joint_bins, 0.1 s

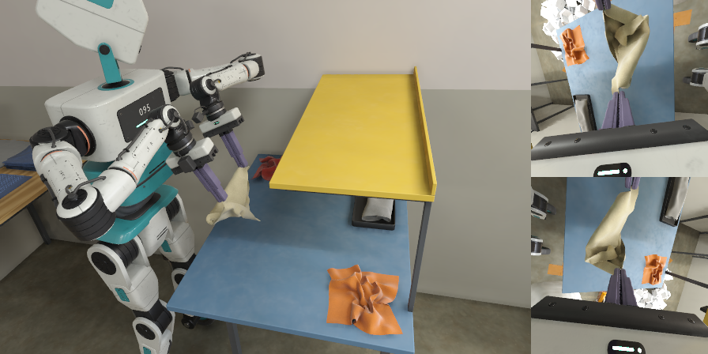R joints 83 36 -72 131 71 -96 -8, 407 -80 265, 38 14 -91, 91 11 40, 2. L joints 94 39 -83 137 75 -94 13, 383 108 261, 40 -5 -91, -91 -11 -40, 2. Torso joints 409. Base. Camera 887 -815 841, -36 77 -52, 92 37 -9

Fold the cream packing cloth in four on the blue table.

129 126 128 128 128 126 130 0 129 129 129 129 129 128 127 9 128 128 128 128
